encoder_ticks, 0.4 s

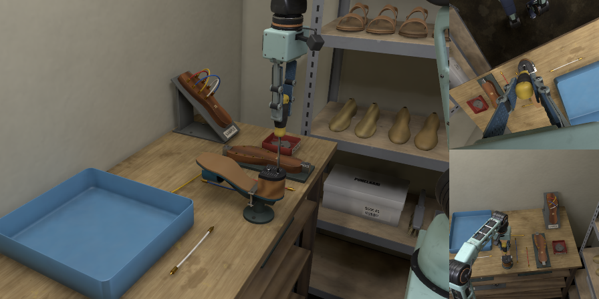R joints -22 13 -52 94 10 78 -23, 433 -171 311, 0 -1 -100, 16 99 -1, 30. Torso joints 359. Base. Camera 127 677 657, 42 -79 -45, -88 -47 0
1803,2196,1454,3118,2163,2934,1791,30,359,0,0,2048

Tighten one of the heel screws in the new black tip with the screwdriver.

1718,2238,1326,3121,2220,2942,2379,21,360,0,0,2048
